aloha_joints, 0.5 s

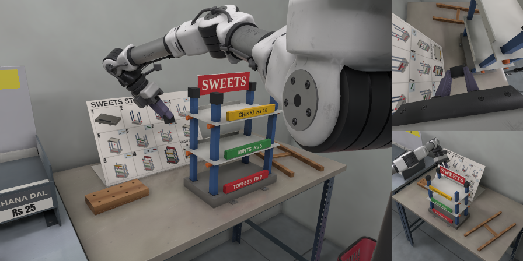R joints 24 105 -120 57 -90 101 110, 868 -138 231, -17 -62 -76, -97 -2 23, 29. Torso joints 664. Base. Camera 104 289 457, 77 -56 -31, -58 -81 1
[0.428, 1.835, -2.096, 1.001, -1.578, 1.764, 1.924, 0.26, 0.664, 0.000, 0.000, 0.000]

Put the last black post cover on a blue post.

[0.530, 2.024, -2.014, 1.044, -1.546, 1.784, 1.873, 0.18, 0.664, 0.000, 0.000, 0.000]
